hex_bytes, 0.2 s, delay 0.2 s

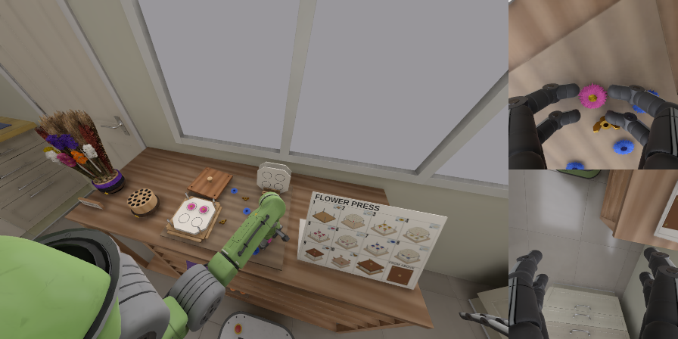R 585 602 -23, 0 100 0, 3 0 100, 126, tips 18 -74 147, 18 74 147, -18 74 147, -18 -74 147. L 56 735 321, -1 100 0, -70 0 -71, 31, tips 18 23 130, 18 -24 131, -18 -23 131, -18 23 130. Base. Camera 755, 0 70 72, 100 0 0

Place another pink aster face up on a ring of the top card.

80080080080080080000080080080080080080080080080080080080080380580C800800800C19800800800800800800800800800800800800800800800
